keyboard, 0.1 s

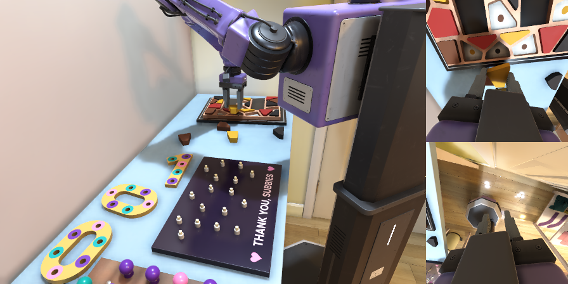R 558 330 1091, 0 100 0, 99 0 16, 33. L 59 389 995, 0 100 0, 88 0 -48, 45. Base. Camera 473, -3 49 87, 100 6 0

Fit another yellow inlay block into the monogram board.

L> a8 f1 w8 q8 x10
